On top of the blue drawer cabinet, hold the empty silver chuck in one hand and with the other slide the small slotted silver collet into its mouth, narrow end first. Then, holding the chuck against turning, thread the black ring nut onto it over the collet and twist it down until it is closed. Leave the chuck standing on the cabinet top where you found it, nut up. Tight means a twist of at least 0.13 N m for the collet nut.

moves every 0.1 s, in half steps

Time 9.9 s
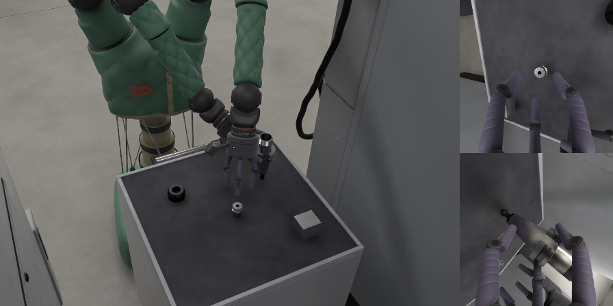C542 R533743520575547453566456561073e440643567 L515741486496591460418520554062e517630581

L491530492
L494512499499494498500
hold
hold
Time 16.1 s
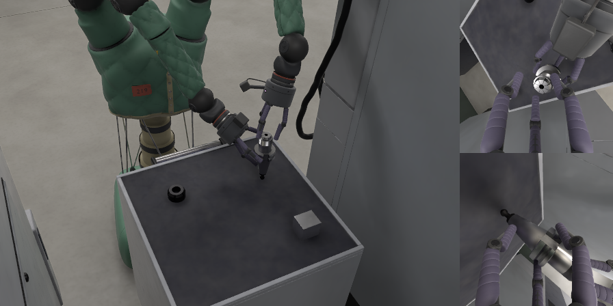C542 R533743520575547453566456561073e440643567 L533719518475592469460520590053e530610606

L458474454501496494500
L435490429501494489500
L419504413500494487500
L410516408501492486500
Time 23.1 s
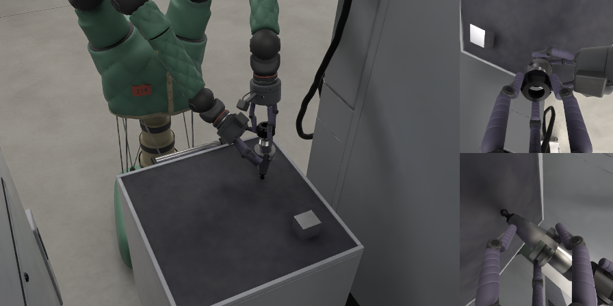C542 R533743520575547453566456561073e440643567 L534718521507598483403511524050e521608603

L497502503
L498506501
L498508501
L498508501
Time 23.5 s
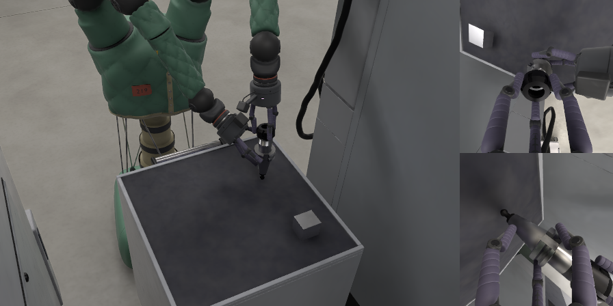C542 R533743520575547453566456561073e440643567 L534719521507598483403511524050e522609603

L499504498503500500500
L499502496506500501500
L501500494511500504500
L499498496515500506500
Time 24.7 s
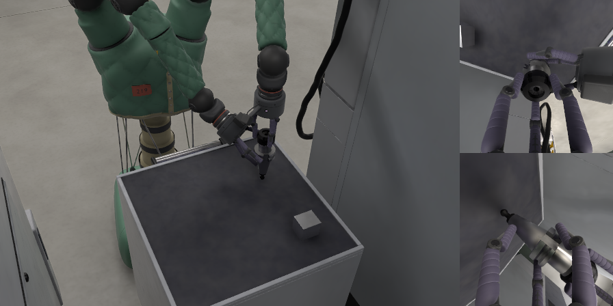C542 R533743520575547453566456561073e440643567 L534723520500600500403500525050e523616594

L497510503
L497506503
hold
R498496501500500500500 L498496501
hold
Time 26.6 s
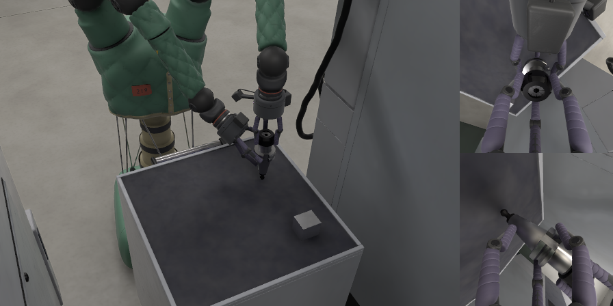C542 R533743520575547453566456561073e440643567 L534724520500600500508500600050e524615593

L498498501502646499500
L497498503502646499500
L497498503500646500500
L497498503500648500500
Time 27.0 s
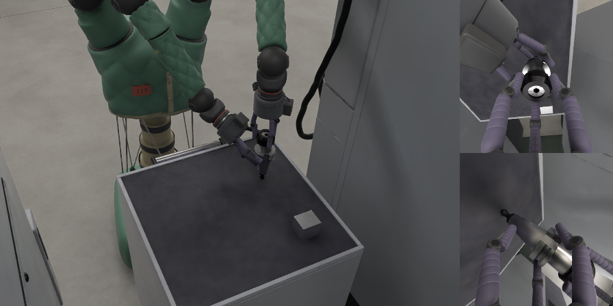C542 R533743520575547453566456561073e440643567 L534724520500600500578500562050e524615593

L497498503502648499500
L497498503502648499500
L497498503502646499500
L497498503502646499500
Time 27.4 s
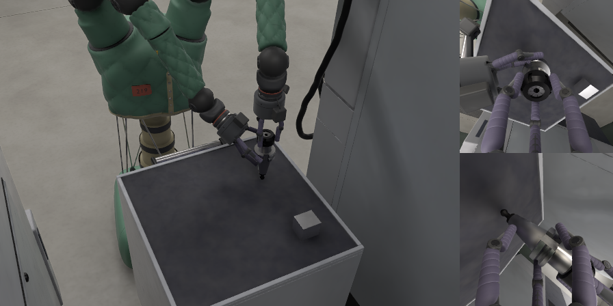C542 R533743520575547453566456561073e440643567 L534724520500600500599500485050e524614593

L497498503502646499500
L498498501502646499500
L498498501500648500500
L498498501500648500500
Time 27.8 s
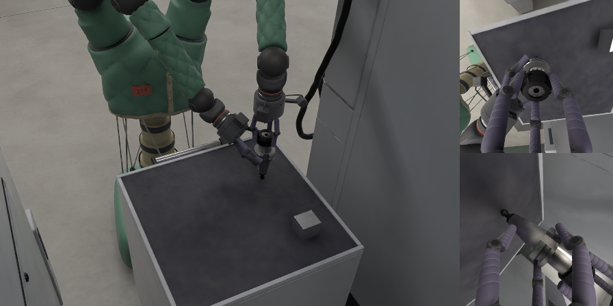C542 R533743520575547453566456561073e440643567 L534724520500600500556500417050e524614592

L497498503500646500500
L497498503500646500500
L497498503500646500500
L497498503500646500500
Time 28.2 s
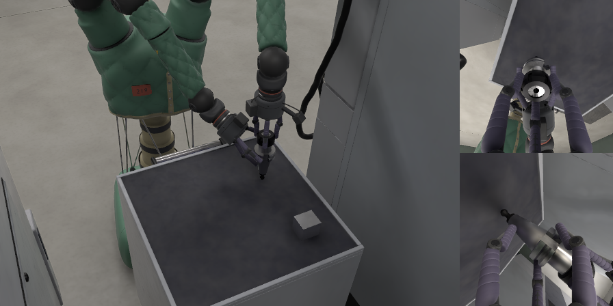C542 R533743520575547453566456561073e440643567 L534724520500600500477500403050e525614592

L497498503500646500500
L497498503500644500500
L497498503500624500500
L497498503500598500500
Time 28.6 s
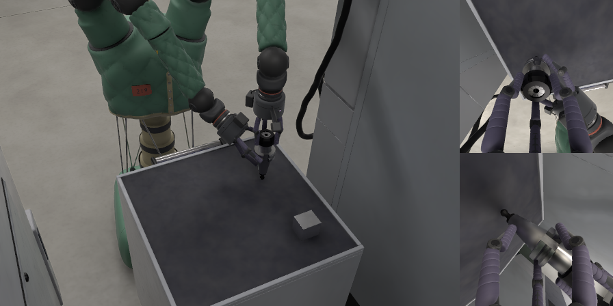C542 R533743520575547453566456561073e440643567 L534724520500600500419500441050e525614592

L498498501500560500500
hold
hold
hold
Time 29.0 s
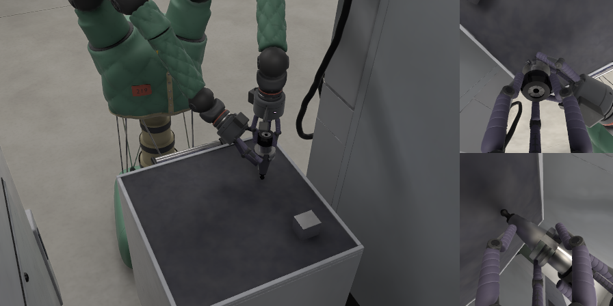C542 R533743520575547453566456561073e440643567 L534724520500600500404500472050e525614592

hold
L498496501500500500500
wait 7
L497496503500500500512
hold
hold
hold
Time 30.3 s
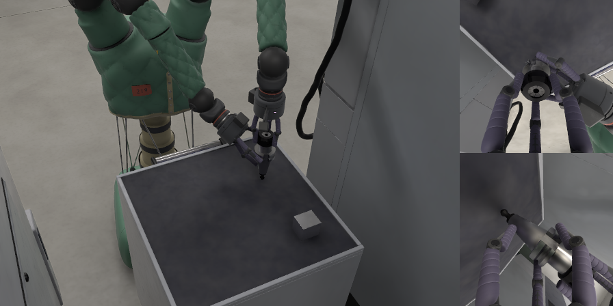C542 R533743520575547453566456561073e440643567 L534724520500600500404500473050e525614592

hold
hold
hold
L498498501499486498500
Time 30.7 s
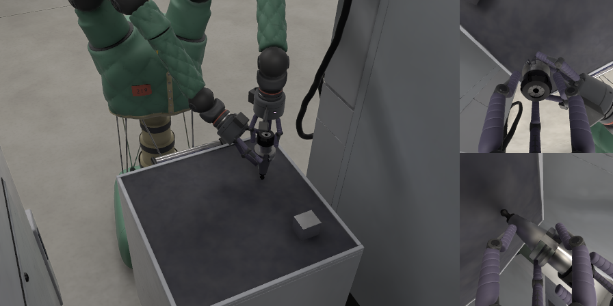C542 R533743520575547453566456561073e440643567 L534724520500600500404500473062e525614592

L498498501499464498500
L497498503499432498500
L496498501500400500500
L496496501500378500500
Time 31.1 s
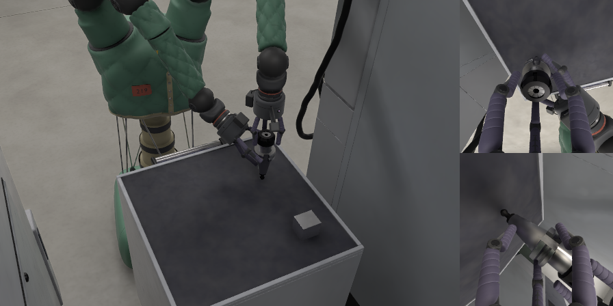C542 R533743520575547453566456561073e440643567 L534724520500600500422500438062e525614592

L498496501500368500500
L497496503500364500500
L497498503500362500500
L498496501499362498500
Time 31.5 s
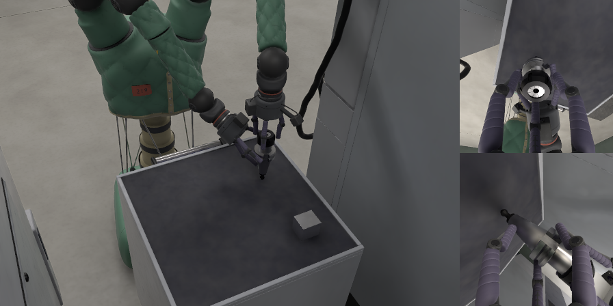C542 R533743520575547453566456561073e440643567 L534725520500600500486500401062e525614592

L498496501499362498500
L498496501500362500500
L497496503500362500500
L497496503500362500500
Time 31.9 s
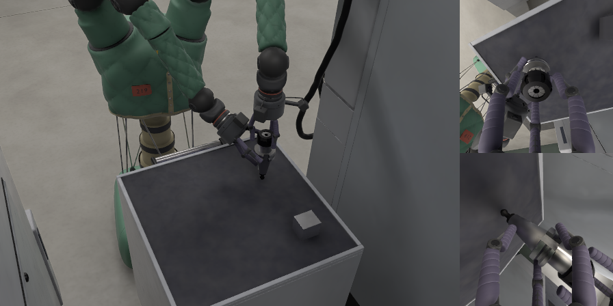C542 R533743520575547453566456561073e440643567 L534724520500600500560500420062e524615592

L497496503500362500500
L498496501499362498500
L498496501500362500500
L498498501500362500500
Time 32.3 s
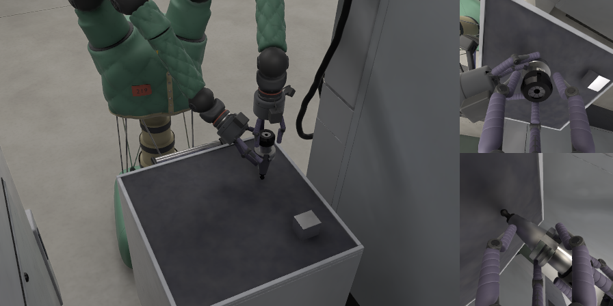C542 R533743520575547453566456561073e440643567 L534724520500600500599500485062e524615593

L498496501500362500500
L497496503500362500500
L497496503500362500500
L496496501499374498500
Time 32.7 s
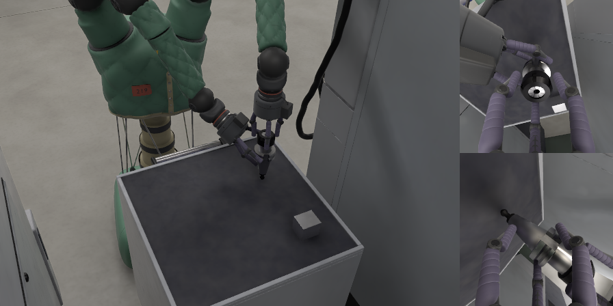C542 R533743520575547453566456561073e440643567 L534724520500600500581500558062e524615593

L497496500499396498500
L498496501500428500500
L498496501500460500500
hold
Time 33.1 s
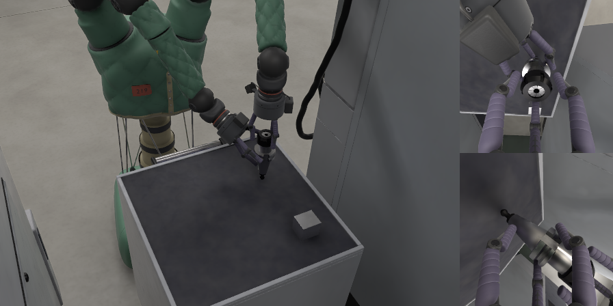C542 R533743520575547453566456561073e440643567 L534724520500600500552500585062e524616593

L497498503500496500476
hold
L497496503500500500500
hold
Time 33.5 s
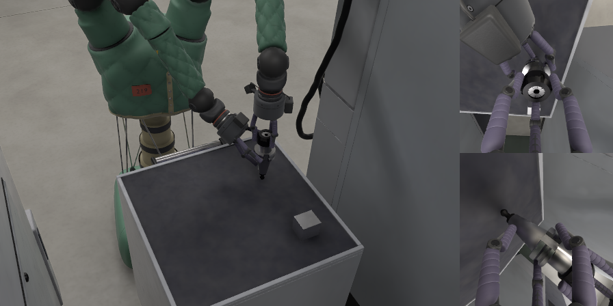C542 R533743520575547453566456561073e440643567 L534724520500600500551500586050e524616593

hold
hold
hold
L497496503500514500500
L497496503500536500500
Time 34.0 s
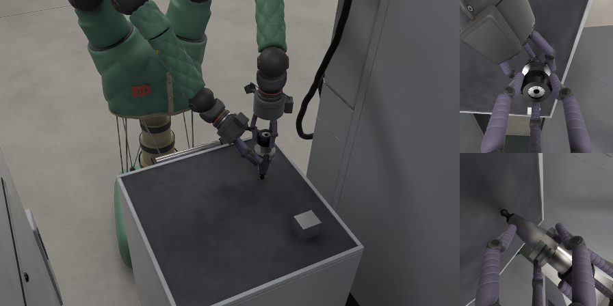C542 R533743520575547453566456561073e440643567 L534724520500600500552500585049e524616593

L497496503500568500500
L497496503500600500500
L497496503500622500500
L498496501500632500500
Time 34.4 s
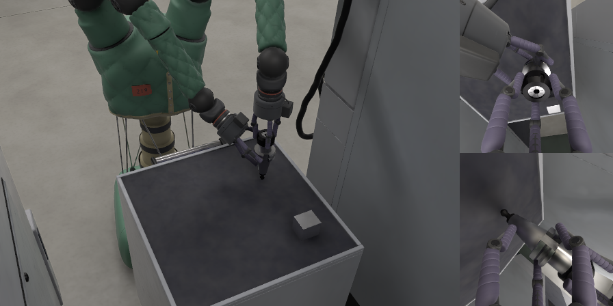C542 R533743520575547453566456561073e440643567 L534725520500600500586500552049e524615593

L498496501500636500500
L497496503500638500500
L497496503500638500500
L497496503502638499500
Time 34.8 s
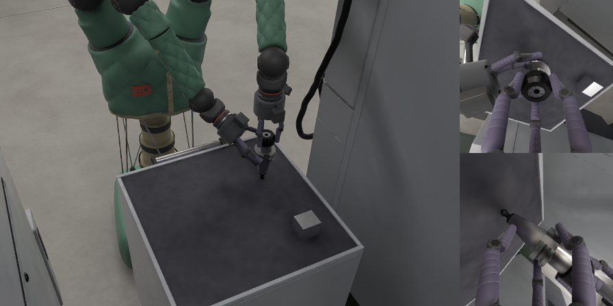C542 R533743520575547453566456561073e440643567 L534725520500600500597500478049e524615593

L497496503502638499500
L497496503502638499500
L497496503500638500500
L497496503500638500500
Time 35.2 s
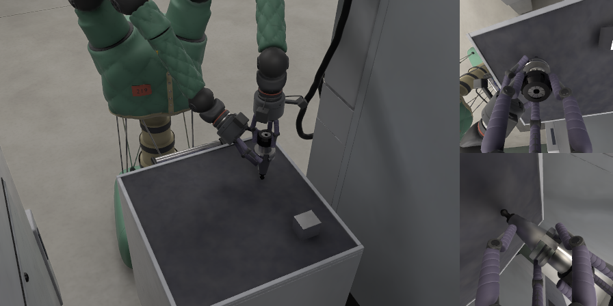C542 R533743520575547453566456561073e440643567 L534725520500600500554500416049e524615593

L497496503500638500500
L498496501502638499500
L497496503502640499500
L497496503502640499500
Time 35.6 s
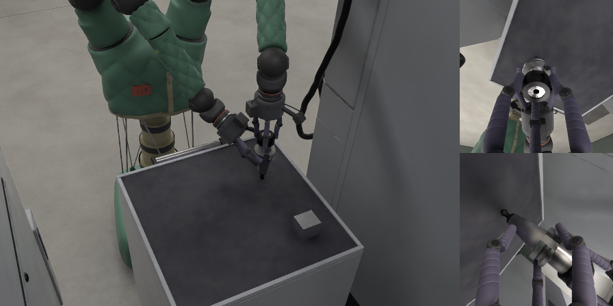C542 R533743520575547453566456561073e440643567 L534725520500600500479500402049e524614592

L497496503500630500500
L498496501500614500500
L498496501500590500500
L497496503500568500500
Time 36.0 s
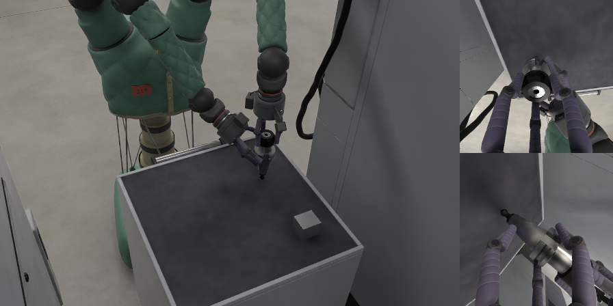C542 R533743520574547453566456561073e440643567 L534725520500600500423500436049e525614592

L497496503500548500500
L497496503500532500500
L497496503500520500500
hold
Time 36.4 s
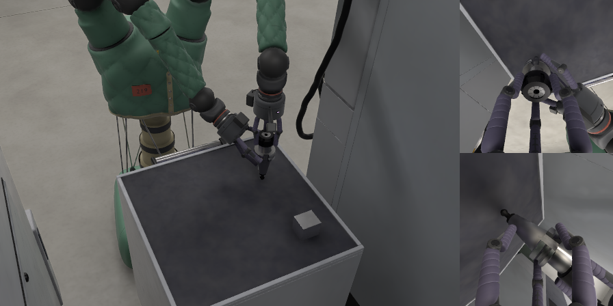C542 R533743520574547452567456560073e440643568 L534725520500600500412500453049e525614592

hold
hold
L497496503502506499521
hold
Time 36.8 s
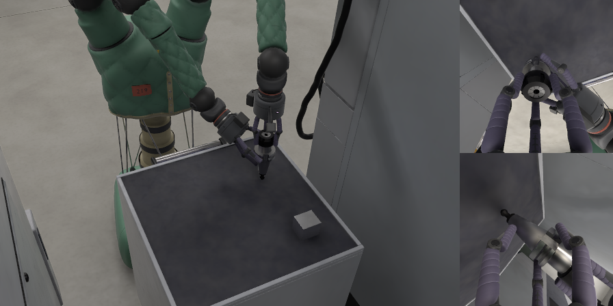C542 R533743520574547451567456559073e440643568 L534725520500600500411500454050e525614592

hold
hold
L498496501
hold
